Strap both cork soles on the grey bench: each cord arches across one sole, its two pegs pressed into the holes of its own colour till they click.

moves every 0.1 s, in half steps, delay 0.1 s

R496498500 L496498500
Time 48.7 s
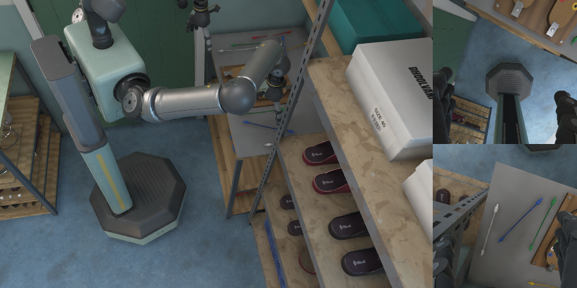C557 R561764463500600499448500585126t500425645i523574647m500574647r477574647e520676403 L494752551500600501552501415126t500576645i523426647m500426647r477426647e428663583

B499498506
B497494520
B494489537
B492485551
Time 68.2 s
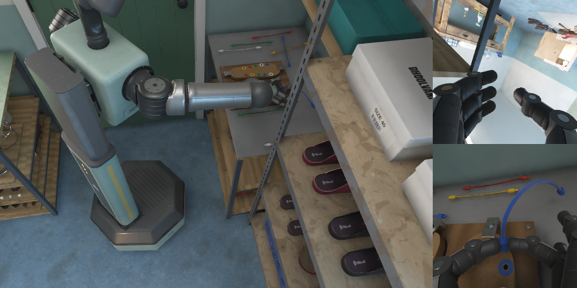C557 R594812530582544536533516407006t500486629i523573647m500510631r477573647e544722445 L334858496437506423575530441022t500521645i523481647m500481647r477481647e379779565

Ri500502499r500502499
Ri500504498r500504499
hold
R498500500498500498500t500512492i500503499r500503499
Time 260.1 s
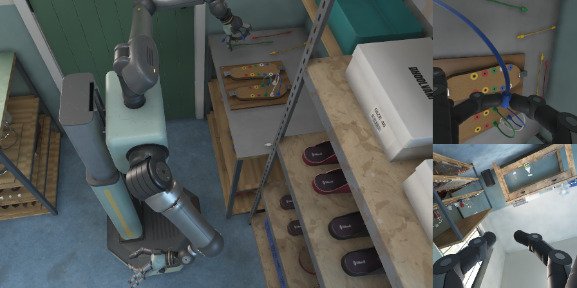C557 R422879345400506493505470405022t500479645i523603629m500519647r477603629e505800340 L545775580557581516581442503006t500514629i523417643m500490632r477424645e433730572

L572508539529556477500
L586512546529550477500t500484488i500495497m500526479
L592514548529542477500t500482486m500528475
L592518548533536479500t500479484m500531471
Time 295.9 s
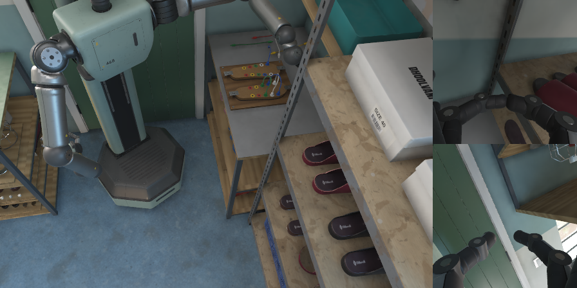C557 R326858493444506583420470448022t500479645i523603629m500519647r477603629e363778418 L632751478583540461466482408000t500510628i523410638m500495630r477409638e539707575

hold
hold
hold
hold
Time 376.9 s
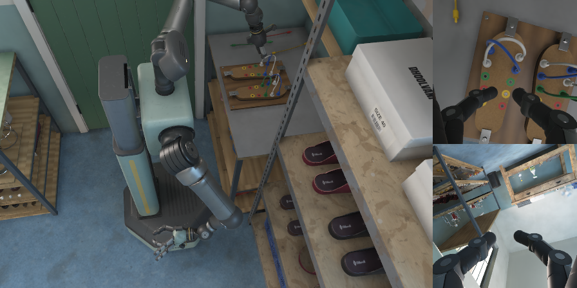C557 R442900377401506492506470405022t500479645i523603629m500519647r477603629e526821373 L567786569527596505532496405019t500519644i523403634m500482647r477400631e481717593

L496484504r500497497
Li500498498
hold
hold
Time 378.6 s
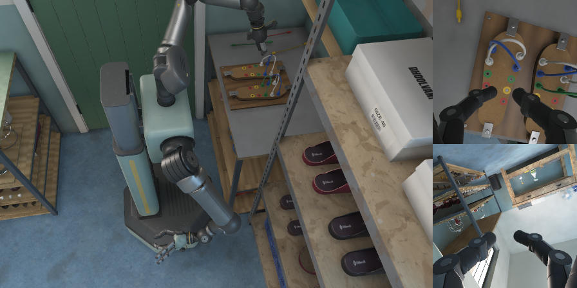C557 R442917378401506492506470405022t500479645i523603629m500519647r477603629e526838373 L567784569525597505533496406019t500519644i523398629m500482647r477400631e479723588

hold
hold
hold
L498500500
hold
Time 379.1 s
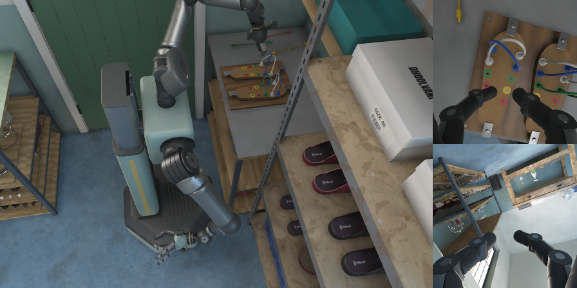C557 R442918378401506492506470405022t500479645i523603629m500519647r477603629e525839373 L567784569525597505533496406019t500519644i523398629m500482647r477400631e479724587

Lt500501501
Lt500507503m500493502
Lt500525506m500476505
Lt500539504m500457503
Lt500546499m500452498r500497498
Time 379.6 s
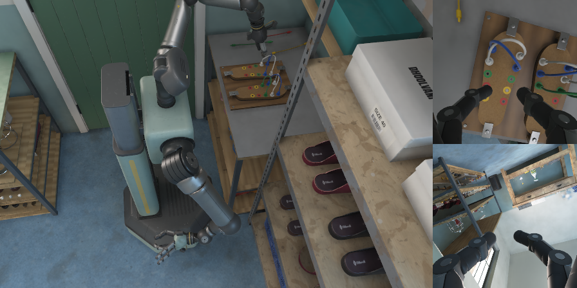C557 R442918378401506492506470405022t500479645i523603629m500519647r477603629e525839373 L567784569525597505533496406057t500536650i523398629m500462652r477400631e479724587

Lt500539495m500464495
Lr500497497
Lr500499499
hold
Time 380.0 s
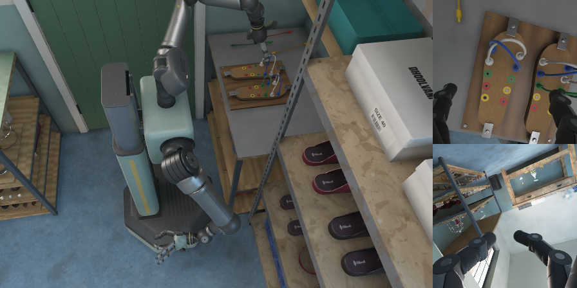C557 R442918378401506492506470405022t500479645i523603629m500519647r477603629e525839373 L567784569525597505533496406126t500573646i523398629m500427647r477397629e479724587

hold
L500498504498490500500t500500499m500501500
L503498512494478498500t500496500m500504500
L507498520490466494500t500493500m500508500
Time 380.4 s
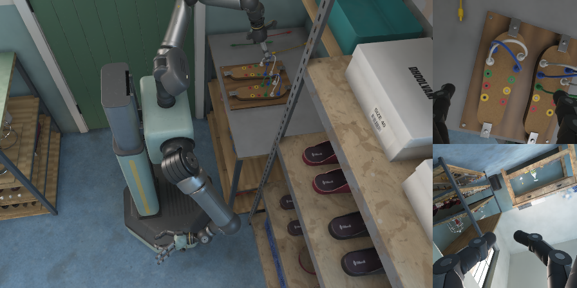C557 R442918378401506492506470405022t500479645i523603629m500519647r477603629e525839373 L567784571526597505540494409126t500573645i523398629m500428647r477397629e479724588

L507498528486458491500t500490500m500510500
L509498532484452491500t500489499m500510499
L511498532484452491500t500491499m500510499
L511498532482452491500t500493500m500510500e492512510
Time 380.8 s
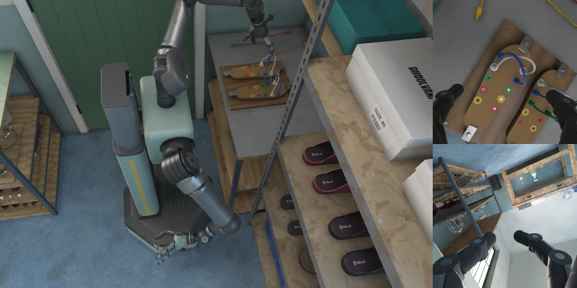C557 R442918378401506492506470405022t500479645i523603629m500519647r477603629e525839373 L569784576530595504564483426106t500563645i523398629m500439647r477397629e478727590

L509496532482452489500t500494500m500511500
L509496532482452489500t500494500m500511500
L511496532482452489500t500493500m500511497
L513498535480452489500t500492500m500511493
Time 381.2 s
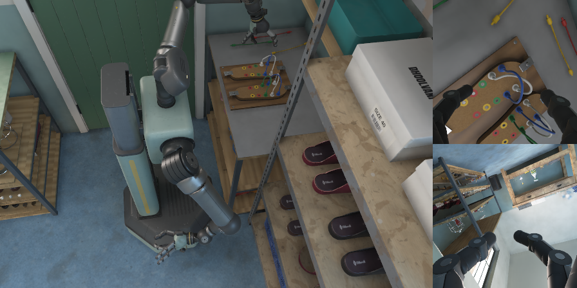C557 R442918378401506492506470405022t500479645i523603629m500519647r477603629e525839373 L572784585537593503586467461084t500555645i523398629m500453646r477397629e475732593

L511496534480454489500t500492500m500511489
L511496534478454489500t500491499m500511487
L511496534478454489500t500491496m500511490
L511498534476454491500t500491492m500511494
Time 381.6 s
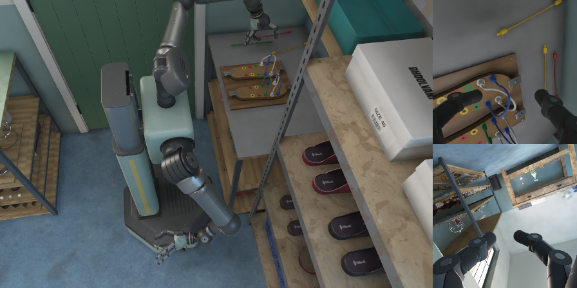C557 R442918378401506492506470405022t500479645i523603629m500519647r477603629e525839373 L575783593543590502590457499060t500546644i523398629m500468633r477397629e474736596

L511498534476454491500t500491490m500510498e490514508
L511498534476454489500t500491487m500506499e492512508
L511498534476456489500t500490490m500505500
L512502537474458491500t500491493m500505500
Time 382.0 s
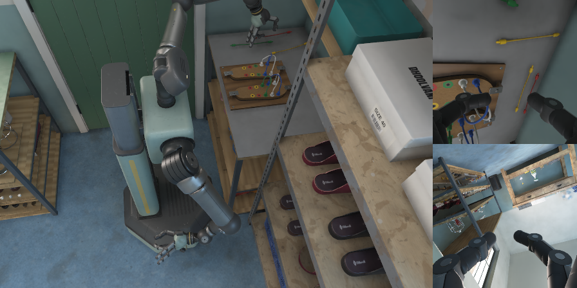C557 R442918378401506492506470405022t500479645i523603629m500519647r477603629e525839373 L578783600550587501581453537039t500534631i523398629m500477631r477397629e472739598

L512504537472456493500t500492497m500504500
L512504537472456493500t500494500
L512508539472456493500t500494501
L512514539472458495500t500494501
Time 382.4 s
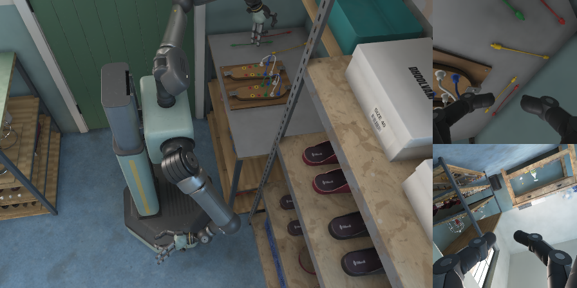C557 R442918378401506492506470405022t500479645i523603629m500519647r477603629e525839373 L581785609554584500560461570028t500526629i523398629m500481631r477397629e472743599

L514518537472460497500
L514524539472460501500t500501500m500501500
L514530539472460503500t500498498i500502502m500506497r500502502
L514540537472460505500t500499500i500499500m500500501r500500499
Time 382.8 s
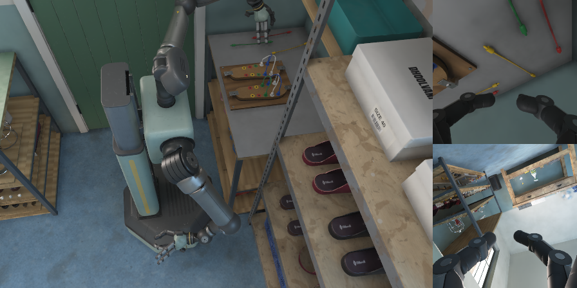C557 R442918378401506492506470405022t500479645i523603629m500519647r477603629e525839373 L585791618554584499535479592024t500524629i523398629m500482630r477398629e477745599

L514548537474462507500t500498499m500501499r500501500
L514554537476466511500t500498500m500497501r500500499
L515560535477468513500r500498498e559502481
L513566531481472513500r500498498
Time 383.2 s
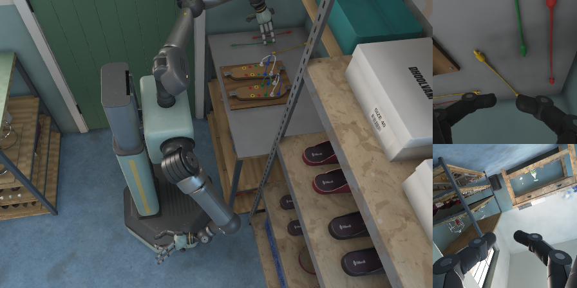C557 R442918378401506492506470405022t500479645i523603629m500519647r477603629e525839373 L588804626548588496509500600022t500521629i523398630m500482630r477402633e487747596

L511564526485476511500
L507560522490482510500
L505550514494490506500r500498498
L502534508498494504500
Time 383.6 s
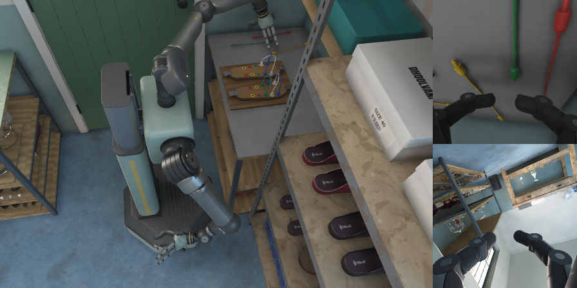C557 R442918378401506492506470405022t500479645i523603629m500519647r477603629e525839373 L590817632542591494495509600022t500521629i523398630m500481630r477403634e497751593

R498500498 L500522504
L500508500r500497497
L498502498
hold
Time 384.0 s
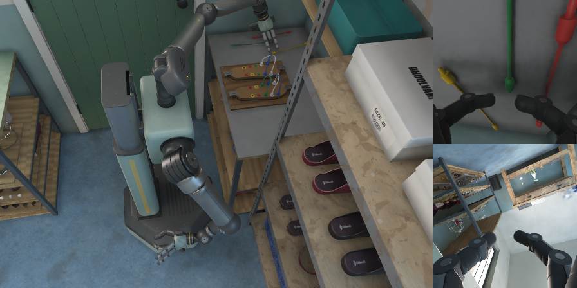C557 R442918377401506492506470405022t500479645i523603629m500519647r477603629e525839373 L590820632541591495494509599022t500521629i523398630m500481630r477405635e499752593

hold
Lr500495496
hold
L498496496
L498494496r500496497
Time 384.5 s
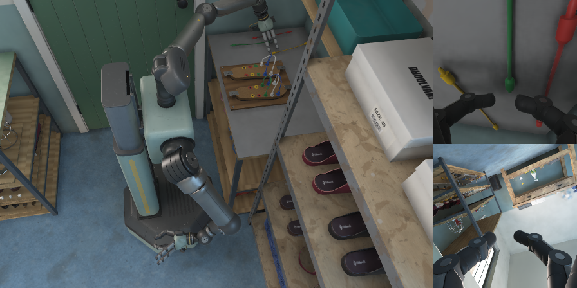C557 R442918377401506492506470405022t500479645i523603629m500519647r477603629e525839373 L590820632541591495494509599022t500521629i523398630m500481630r477401633e499752593

Lr500496496
Lr500497497
hold
hold
